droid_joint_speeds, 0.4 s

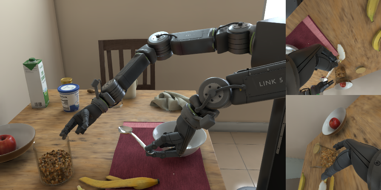R joints 75 65 -99 76 -157 6 -3, 672 -414 110, 74 64 -19, 49 -72 -49, 81, tips 13 -11 103, 20 88 105, 5 89 105, -8 34 55, -18 33 50. L joints 105 9 -117 81 86 -34 -134, 632 -99 180, 76 -60 -24, 25 -6 97, 0, tips 13 -35 104, 20 -43 105, 5 -45 105, -9 -36 47, -18 -35 43. Torso joints 636. Camera 970 274 539, -60 -70 -40, -75 66 -2

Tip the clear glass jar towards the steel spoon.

[-1.20, -0.25, 1.76, -0.16, -0.18, -0.04, -1.36, 0.00, 0.000, 0.000, 0.000, 0.000, 0.000, 0.000, 0.000, 0.000, 0.000, 0.000, 0.000, 0.000, 0.000, 0.000, 0.000, 0.00, 0.00, 0.00, 0.00, 0.00, 0.00, 0.00, 1.00, 0.000, 0.000, 0.000, 0.000, 0.000, 0.000, 0.000, 0.000, 0.000, 0.000, 0.000, 0.000, 0.000, 0.000, 0.000, 0.000]
